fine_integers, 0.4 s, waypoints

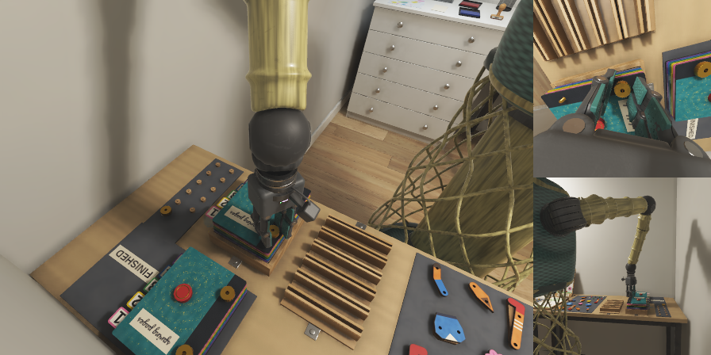R 679 -55 901, -2 0 -100, 100 5 -2, 31. Base. Camera 834 220 1375, -31 -62 -72, -91 42 3
67855,-5473,90108,-21559,-22729,197,3144,0,0,0

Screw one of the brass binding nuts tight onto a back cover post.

67840,-5436,90122,-10017,-29696,111,3145,29,0,0
